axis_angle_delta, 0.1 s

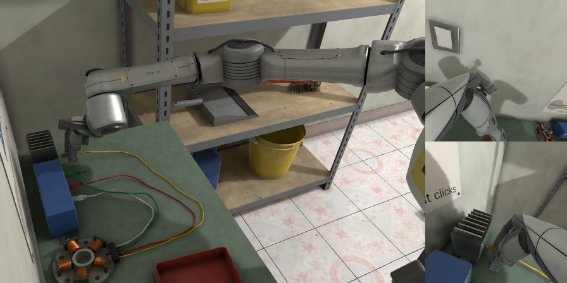R 850 -427 38, 34 8 -94, 23 -97 0, 0, tips 18 40 122, 20 61 123, 7 49 67, -11 47 60. L 607 259 341, 36 -65 -67, -86 -50 3, 104, tips 9 10 133, 25 -112 135, 6 -113 135, -11 -113 131. Camera 697 416 768, -20 -75 -63, -98 18 10

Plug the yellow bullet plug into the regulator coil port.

right position: 0.4 0.2 0.1; rotation: 0.25 -0.97 -0.07 0.4; thumb: 0.1 1.3 -0.5; index: 0.1 -1.2 -0.6; middle: 0.0 0.0 0.0; ring: 0.0 0.0 0.0
left position: 0.0 0.0 0.0
